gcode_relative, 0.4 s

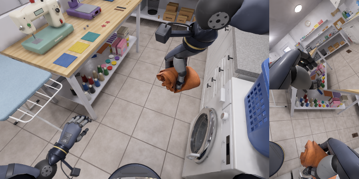R 387 -131 442, -40 -14 -91, 85 31 -42, 20, tips 16 28 125, 21 63 126, 4 63 125, -13 58 122, -28 59 109. L 350 226 161, 63 -23 -75, -70 26 -67, 32, tips 15 -23 124, 21 -70 125, 4 -70 125, -12 -71 122, -27 -73 109. Base. Head 0 54. Camera 124 0 766, 59 0 -81, 0 -100 0

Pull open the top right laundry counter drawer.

T1 G91 G1 X0.1 Y0.1 Z0.5 A0.0 B0.0 C0.0 S17.8
M100 (base) 14.8 0.0 0.0
